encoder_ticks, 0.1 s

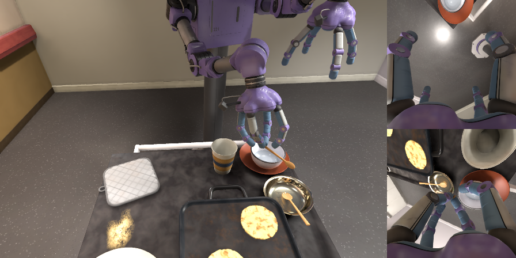R joints 58 0 60 39 -113 -84, 853 -248 158, 42 3 -91, -48 86 -19, 0, tips 0 -8 178, 38 0 179, 0 11 179, -37 0 179. L joints 91 -19 27 106 164 -166, 738 16 348, 0 0 -100, -37 -93 0, 195, tips 0 110 179, 110 0 179, 0 -110 179, -110 0 179. Camera 1292 -652 644, -74 28 -61, 36 93 -2
2706,2047,2727,2494,758,1095,0,0,-8,178,38,0,179,0,11,179,-37,0,179,3086,1831,2354,3256,3913,155,195,0,110,179,110,0,179,0,-110,179,-110,0,179

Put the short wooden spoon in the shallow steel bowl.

2728,2055,2677,2472,811,955,0,0,-5,177,37,0,179,0,5,175,-38,0,179,3086,1831,2353,3256,3914,154,195,0,110,179,110,0,179,0,-110,179,-110,0,179
